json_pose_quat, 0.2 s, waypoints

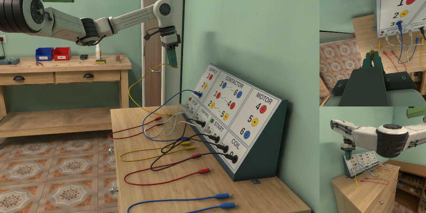R 848 283 232, 20 0 -98, 1 -100 0, 11. Base. Camera 544 -862 451, 20 92 -33, 98 -21 1
{"arm": {"position": [0.848, 0.283, 0.232], "rotation": [0.001, 0.995, 0.005, 0.103], "gripper": 0.011}, "base": [0.000, 0.000, 0.000]}

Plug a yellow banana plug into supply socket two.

{"arm": {"position": [0.871, 0.234, 0.237], "rotation": [0.000, 0.998, 0.001, 0.066], "gripper": 0.000}}
